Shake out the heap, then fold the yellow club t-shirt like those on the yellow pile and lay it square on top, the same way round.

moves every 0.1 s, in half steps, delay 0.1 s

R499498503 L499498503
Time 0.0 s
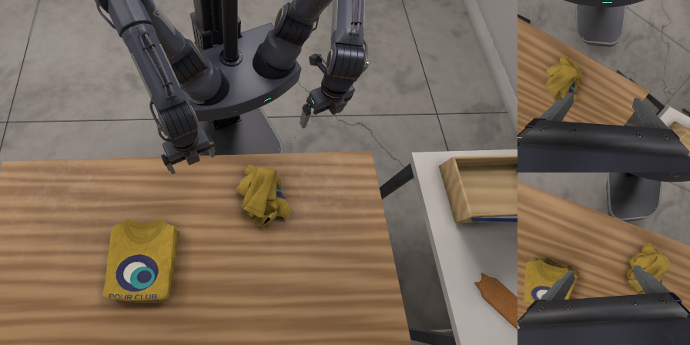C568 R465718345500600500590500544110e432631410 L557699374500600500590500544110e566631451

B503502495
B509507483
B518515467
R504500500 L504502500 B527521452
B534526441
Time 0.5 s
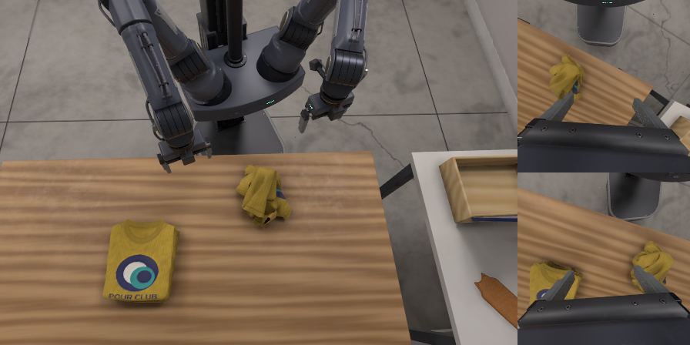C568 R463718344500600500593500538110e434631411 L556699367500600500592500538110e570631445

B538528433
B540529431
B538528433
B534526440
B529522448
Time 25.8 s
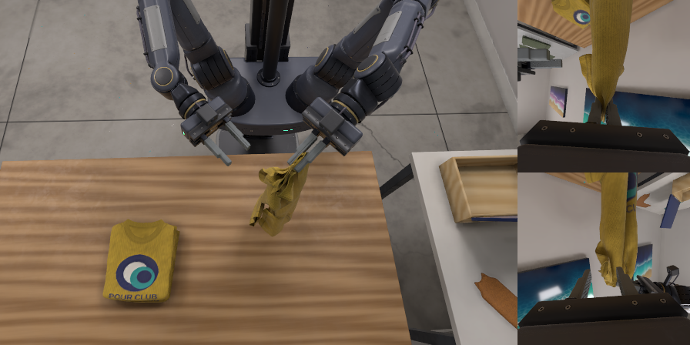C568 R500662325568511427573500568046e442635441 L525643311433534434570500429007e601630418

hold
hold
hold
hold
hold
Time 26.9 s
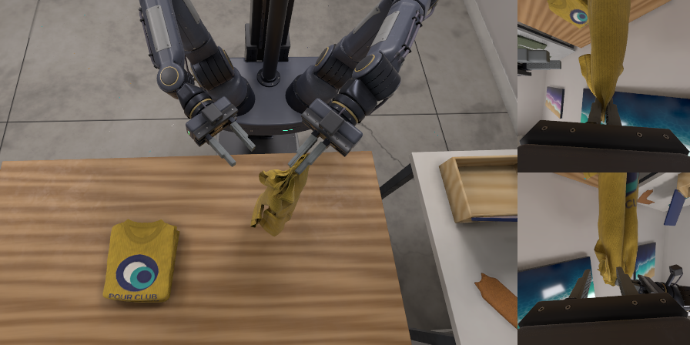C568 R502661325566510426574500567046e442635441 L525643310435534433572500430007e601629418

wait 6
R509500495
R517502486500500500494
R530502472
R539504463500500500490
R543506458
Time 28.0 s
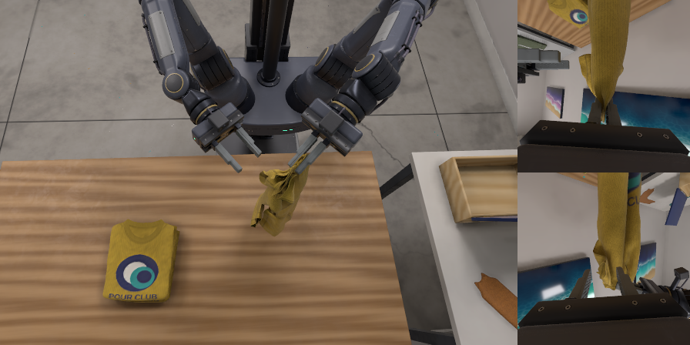C568 R506662320566510426574500567042e443633436 L525643310435534433572500430007e601629418

R541504459
R531502469
R522502481
R511500494
R504498500
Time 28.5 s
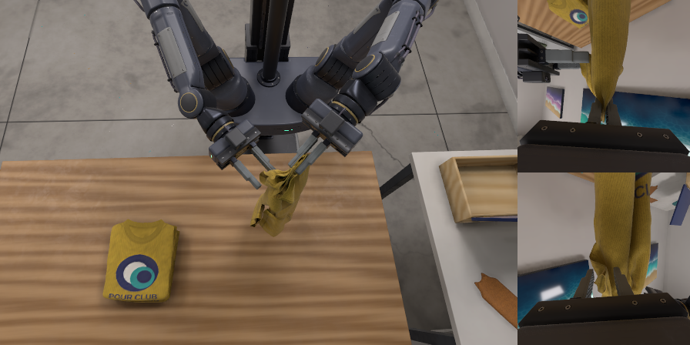C568 R515663311566511426574500567036e447631423 L525643310435534433572500430007e601629418

hold
hold
hold
R499500503500500500487
hold
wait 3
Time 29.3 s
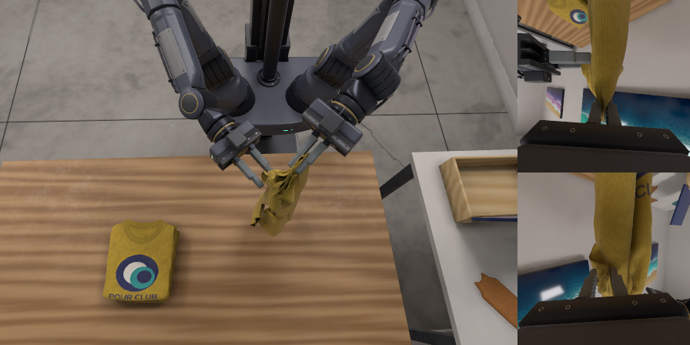C568 R515663311566511426574500567023e448631423 L525643310435534433572500430007e601629418

hold
R502498504500500500490
hold
R501498502500500500497
hold
hold
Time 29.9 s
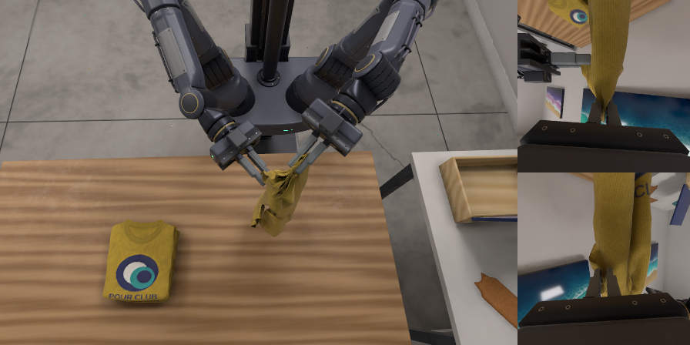C568 R515663311566511426574500567009e448631423 L525643310435534433572500430007e601629418

hold
R500498504498500501495
R500498504498500501495
hold
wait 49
R501492502503500501500 L499492503
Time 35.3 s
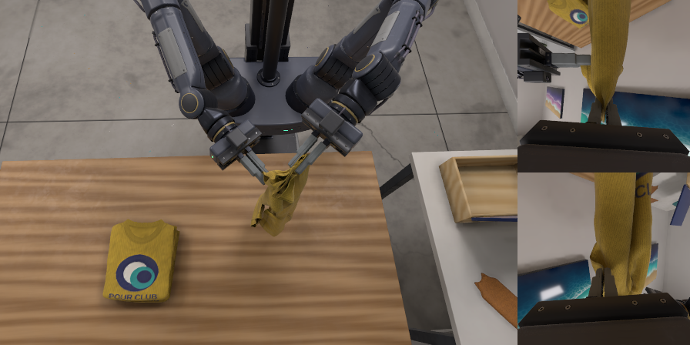C568 R515663311566510426574500567003e448631423 L525643310435534433572500430007e601629418

R499482503504500503500 L500484504
R499468503506498506500 L502474504
R497456504509498509500 L502464504
R495452503510500510500 L502462504
R495452503510500510500 L504464503
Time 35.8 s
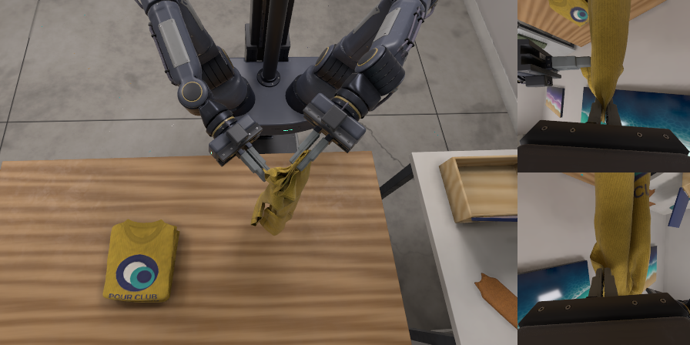C568 R515657311567516427574500568003e447631425 L525638310435534433572500430007e601629418

R496456502512500509500 L504468503
R496460502512500509500 L504474503
R495466503509498509500 L504482503
R495470503508498507500 L505488504500500500513
R496472502508498507500 L503492505
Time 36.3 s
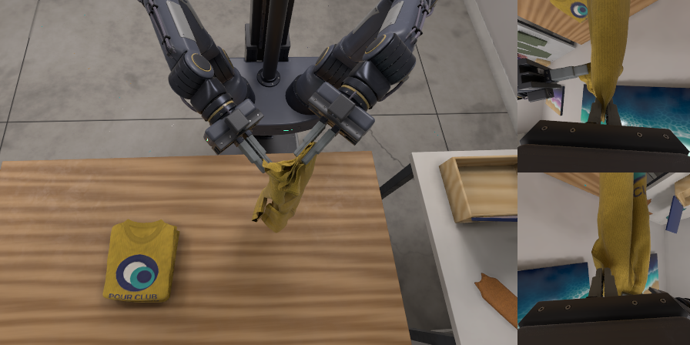C568 R513646311565529430573500568003e447631426 L526631310435535433572500430007e600629417

R497474504506498506500 L505494504500500500526
R498474505505498504500 L504496503
R500476504505498504500 L505496504498500501525
R499476503505498504500 L506496503
R497478504503498505500 L507496505500500500509
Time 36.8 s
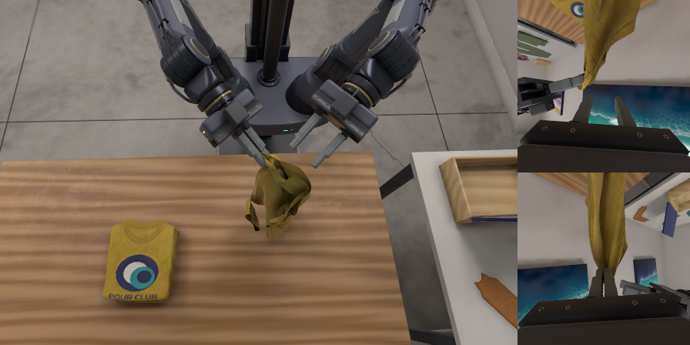C568 R513639312565536433572500569003e447631423 L527630311435534433572500430046e600629418

R497478504499496507500 L510498506
R496476502497494511500 L514500508500500500503
R496474502489490517500 L523506517499502503500
R496474502480486522500 L533510527
R497474504475484525500 L545518537498504501500
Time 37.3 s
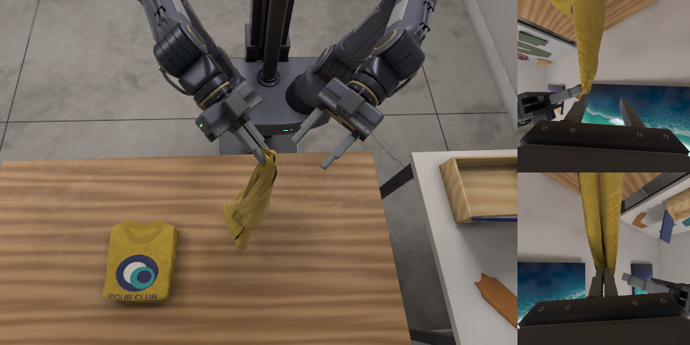C568 R512634311564541435568508573003e449630421 L530630312434534433571500430058e602629420

R495474503476486527500 L553524542498504501505
R495476503476486527500 L556530544498504501500
R494476501476484527500 L555534547498504501500
R494480501478484526500 L548536542498504501500
R494482501477486524500 L542538534
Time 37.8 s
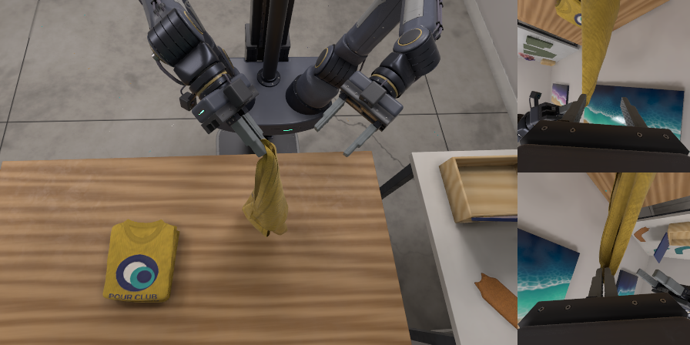C568 R510627312563542435552540576003e449630419 L544637323431532435569500427063e608631435

R494482501479488520500 L531540527499504503500
R492482502483490519500 L524544523499504503503
R494484501483490519500 L524552523498504501500
R494484501483490519500 L521558522498504501500
R494486501485490518500 L520564521
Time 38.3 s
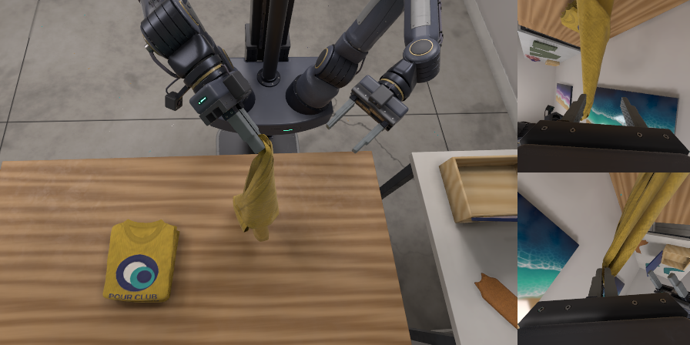C568 R509623311562543434533562572003e450630418 L552649330429529436567500425066e609633444

R494486501485490518500 L518570520500504500500
R494486501485490518500 L517576518498504501500
R495486503485490518500 L516580516498504501500
R495488503484490516500 L513586516498504501500
R494490501484490516500 L510592515498504501500
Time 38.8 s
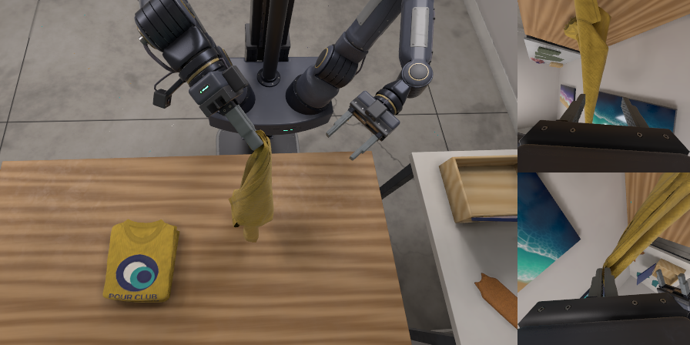C568 R507620311561544434515575564003e451630416 L557668334426528438564500423066e610634446

R494490501485490518500 L508592510498504501500
R494492501486492517500 L504588507
R496496502491494512500 L503568505500502500500
R496496502492496507500 L502542504500502500500
R499496503 L499520503
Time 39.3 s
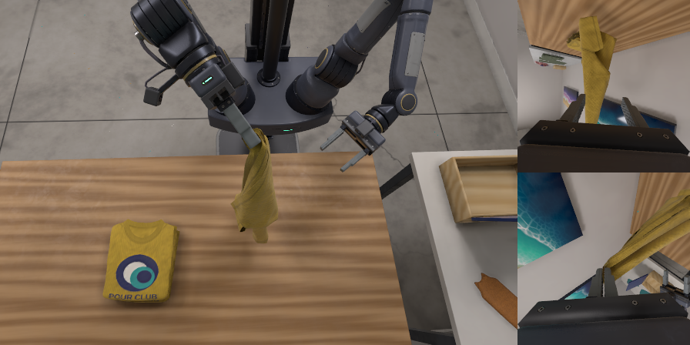C568 R506618310560544433499584554003e451630416 L559691337424526440562500422066e608631436

L499506503
hold
hold
L499498503
hold
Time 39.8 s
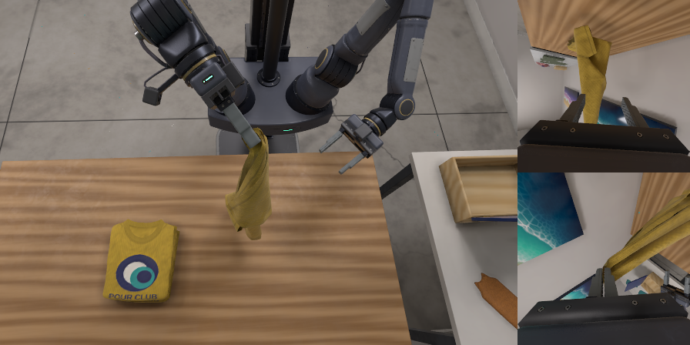C568 R506618310560543433498585553003e451630416 L559694337424526441562500421066e607631433

R497498504 L497498504
L497498504
hold
hold
hold
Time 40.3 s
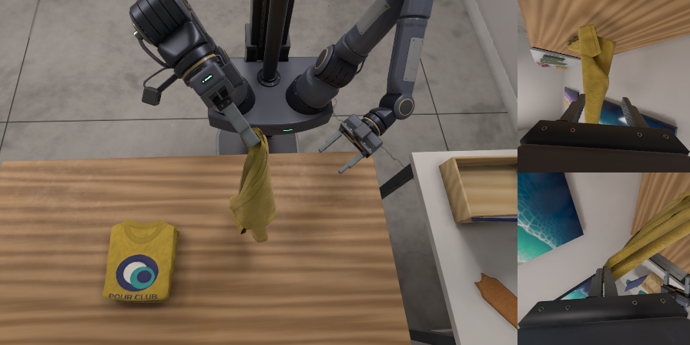C568 R505618310560543433498585553003e451630416 L559694337424526441562500421066e607631434

hold
hold
hold
hold
hold
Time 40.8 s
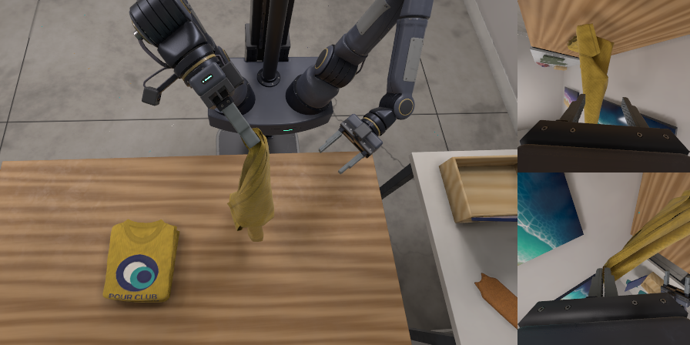C568 R505618310560543433498585553003e451630416 L559694337424526441562500421066e607631434

hold
hold
L499500503
hold
hold
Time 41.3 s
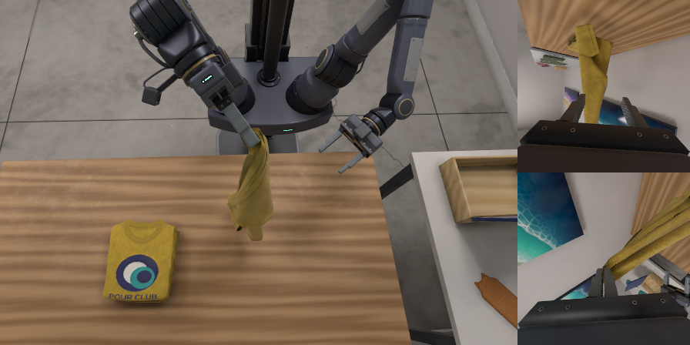C568 R505618310560543433498585553003e451630416 L559694337424526441562500421066e607631434

hold
hold
hold
hold
R501496502501502497500 L496498502
R503496501503506494500 L495498503498500501497
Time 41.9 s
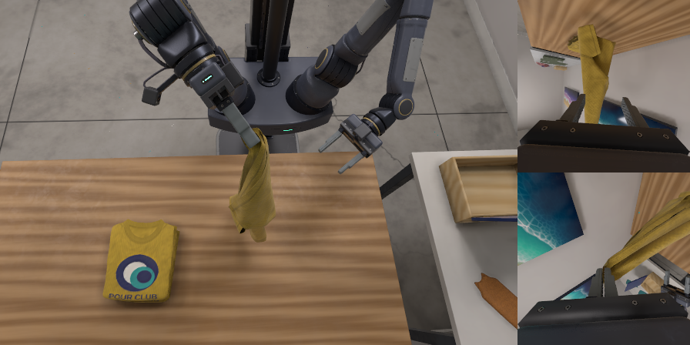C568 R505618310560543433498585553003e451630416 L559694337424526441562500421066e607631433

R504494500509512488500 L492498502496498502500
R506494499512516484500 L490498503
R508494498515518481500 L489498504497498504500
R508494498514520479500 L487500505497498504500
R508492498514520479500 L486500503497498504500
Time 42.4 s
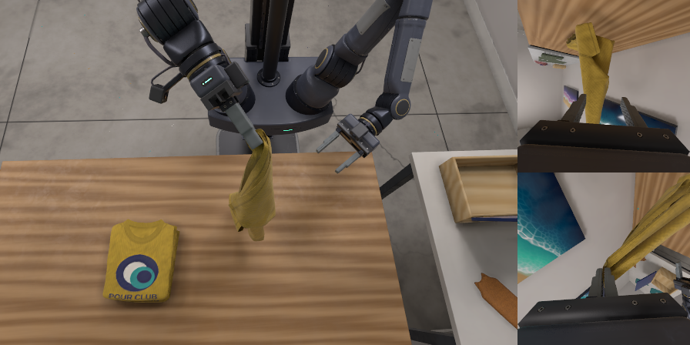C568 R507617309558543430513579560003e451630415 L557694337424524439563500422063e607631433

R508492498515520478500 L486498503496496502496
R510492497515522478500 L486498503496496502500
R510492497515522478500 L487498505497498504500
R508492498514520479500 L488500502497498504500
R507494496514520479500 L488500502497496504500
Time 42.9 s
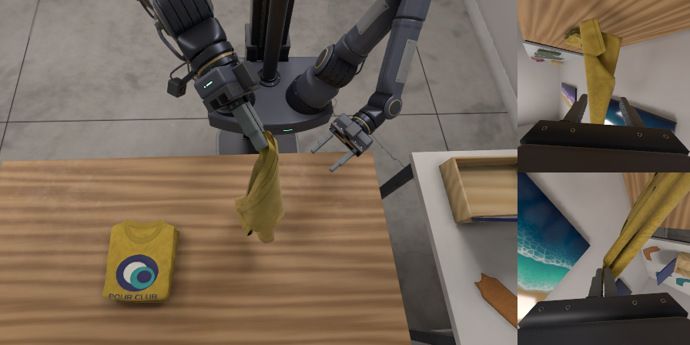C568 R509615308552542426540565565003e452630414 L553694337425520437565500424059e607631432

R508494498515520478500 L486500503
R508494498515522478500 L487498505496498502496
R508494498514522479500 L487498505496498502500
R508494498514520479500 L489498504497496504495
R508494498515520478500 L488498502497496504500
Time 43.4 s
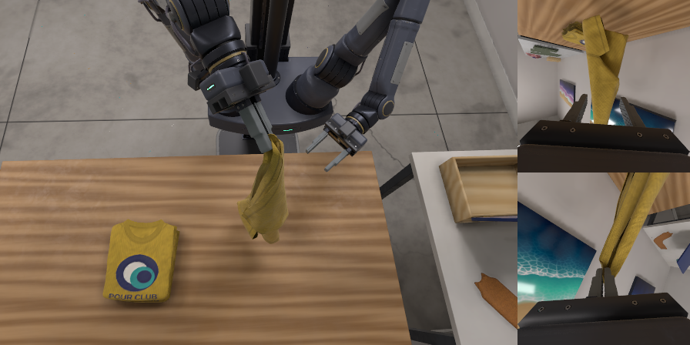C568 R511614306545543422563546562003e454629412 L550694337426517434567499425059e606630431

R508494498515520478500 L486498503497498504500
R508494498514520479500 L486498503497498504500
R508494498514520479500 L486498503497498504497
R508494498515520478500 L488500502496496502500
R508492498515522478500 L489500504496496502500
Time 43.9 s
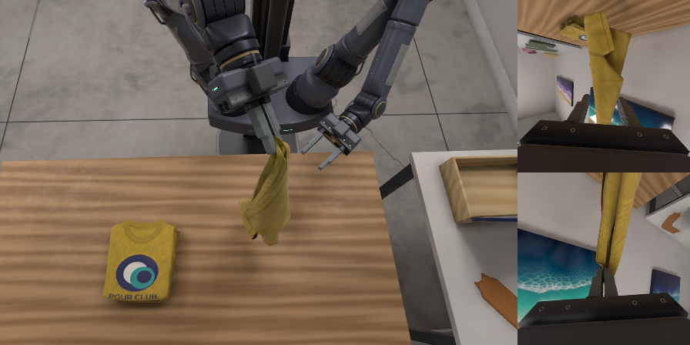C568 R514613305540546420581524554003e458629409 L546694337428513432569500427051e606630429

R509494500515520481500 L487498505497498504500
R509494500513518482500 L489498504497498504500
R506496499510514485500 L490498503496498502500
R503496501506510490500 L493498504
hold
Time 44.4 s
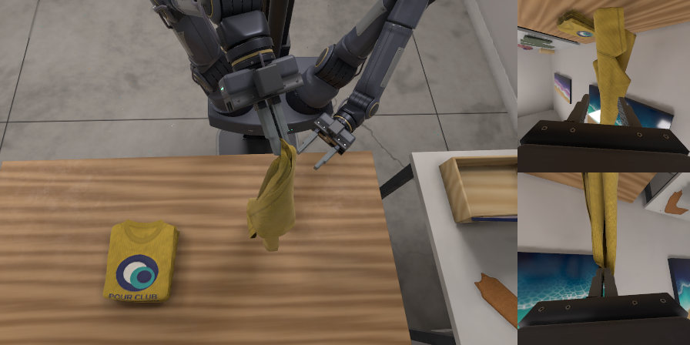C568 R516612304534550420591503541003e463628406 L543694338429509430571500429051e605630427

hold
R499500503500500500500
hold
R499498503
hold
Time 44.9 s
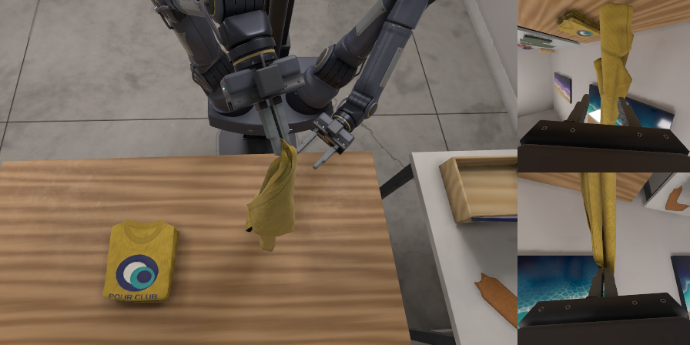C568 R516612304533550420592500539003e464628405 L543694338429509430570500429051e605630427

hold
hold
hold
hold
hold
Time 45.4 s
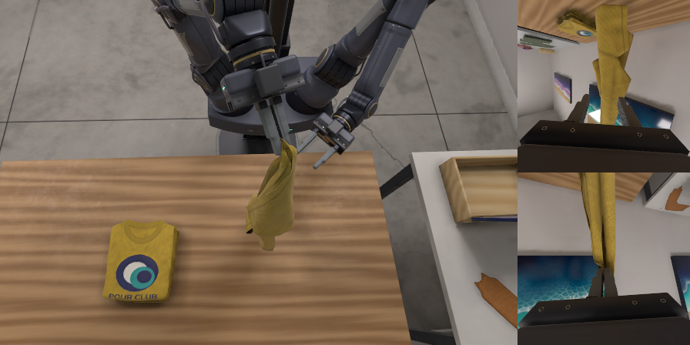C568 R516612304533550420592500539003e464628405 L543694338429509430571500429051e605630427

hold
hold
hold
hold
R499498503500504500500
R497500504497510499500
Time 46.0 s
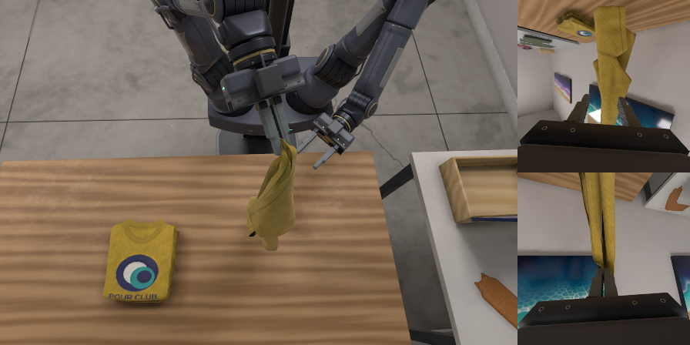C568 R516612304533550420592500538003e464628405 L543694338429509430571500429051e605630427

R496500502496518500500
R495498503494526501500
R496500502494530501500
R495500503494532501500
R496500505494532501500
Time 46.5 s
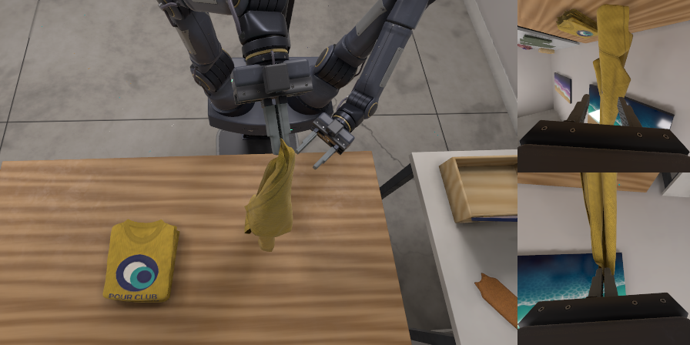C568 R515612304516547413598502519003e466628407 L543694338429509430571500429051e605630427

R494498506491532500500
R494500506491532500500
R494500506494532501500
R495498507494534501500
R495498507491532500500
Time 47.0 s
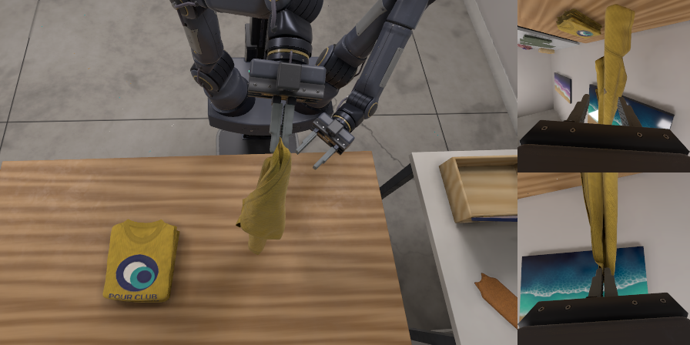C568 R514613304489541409599503489003e473627407 L543694338429509430571500429051e605630427

R495500507491532500500
R492500507494532501500
R495498507494532501500
R495500507492532502500
R494500510492532502500
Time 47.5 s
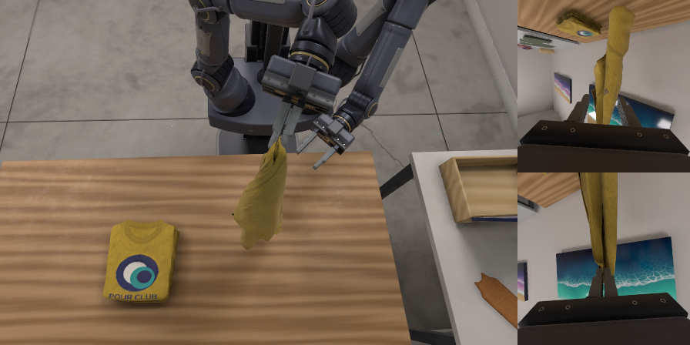C568 R513613305462535414592502460003e484628405 L543694338429509430571500429051e605630427

R494498510494528501500
R496498509496522500500
R496500505496514500500
R497500504497508499500
R497498504
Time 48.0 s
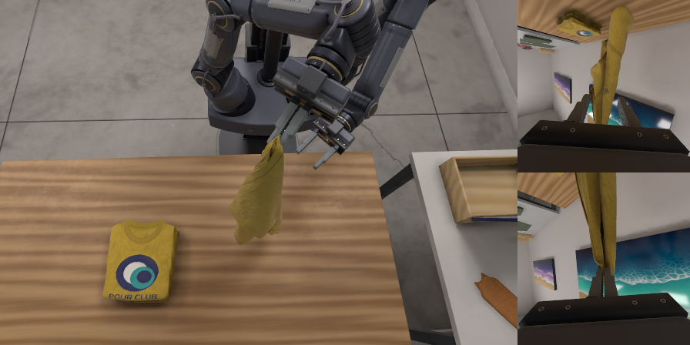C568 R512613307445531422582500443003e494630402 L543694338429509430571500429051e605630427

hold
hold
hold
hold
R496498502
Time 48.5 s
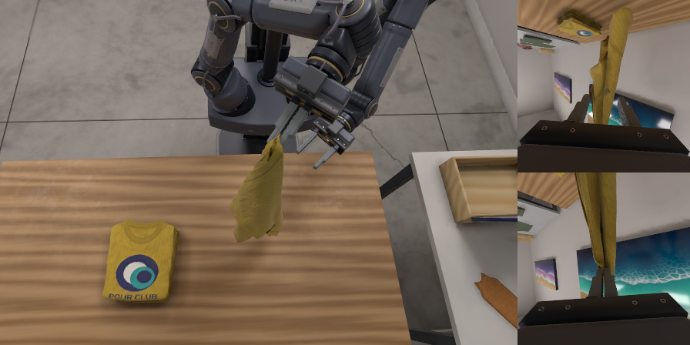C568 R512613307445531422582500442003e495630402 L543694338429509430571500429051e605630427

hold
R496500502
hold
hold
hold
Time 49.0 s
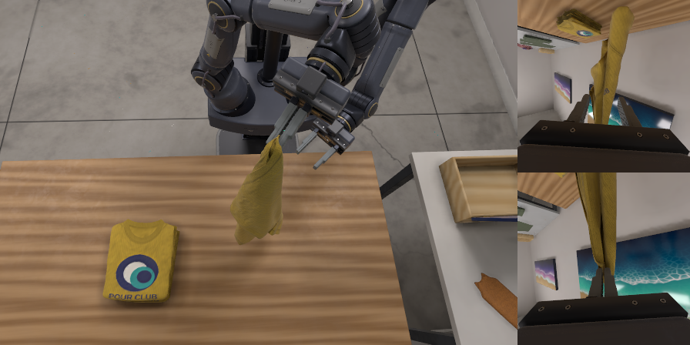C568 R512613307445531422582500442003e494630402 L543694338429509430570500429051e605630427

hold
hold
hold
hold
hold
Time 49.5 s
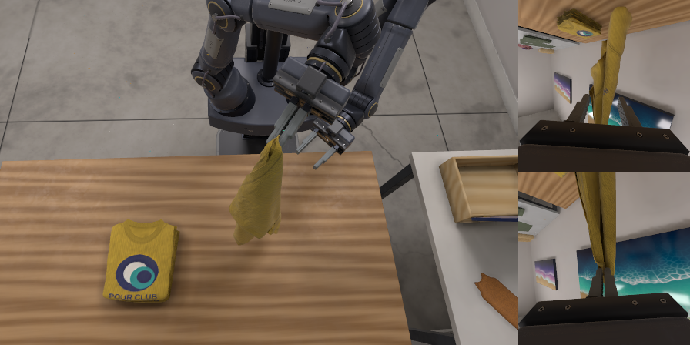C568 R512613307445531422582500442003e494630402 L543694338429509430571500429051e605630427

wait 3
L496500502
L489502504502504499500
L475506509507508496500
L461512517512514493500
L449520523517518489500
L439526526521520484500
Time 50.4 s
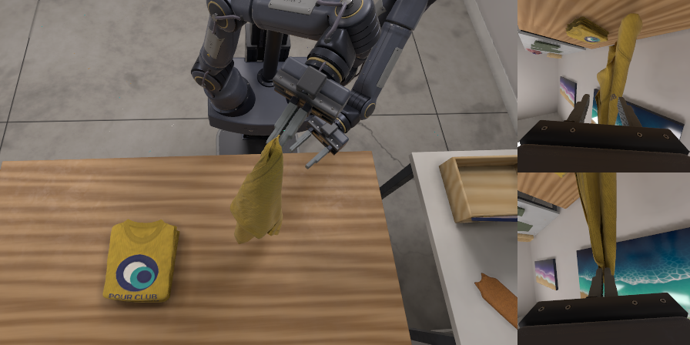C568 R512613307445531422582500442003e494630402 L537696340425516436565502424051e604630426

L436528528522518479500
L442532527522514474500
L456538524522508470500
L474540514520498471500
L490536503516488471500
